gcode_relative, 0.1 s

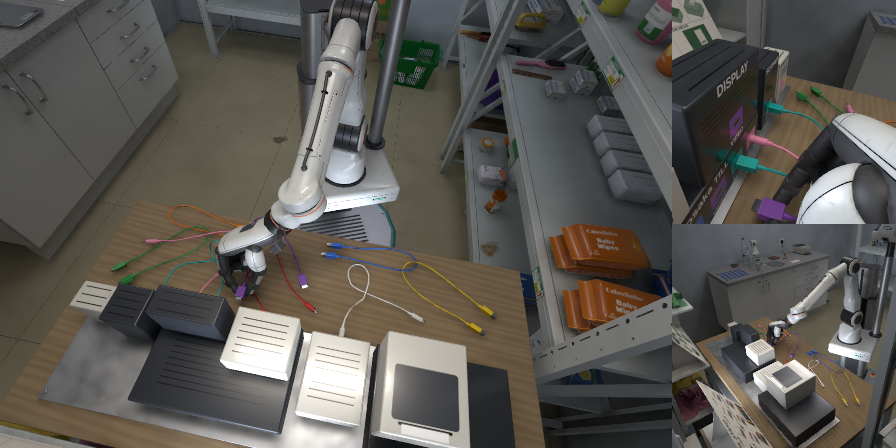R 500 -375 45, 41 -16 -90, -43 -90 -4, 5, tips 22 48 176, 22 84 178, 10 64 88, -14 61 80, -31 60 72. Base. Camera 866 -269 810, -54 18 -82, 23 97 5

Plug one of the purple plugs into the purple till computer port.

G91 G1 X0.8 Y-0.3 Z-0.6 A0.0 B0.0 C0.0 S0.0
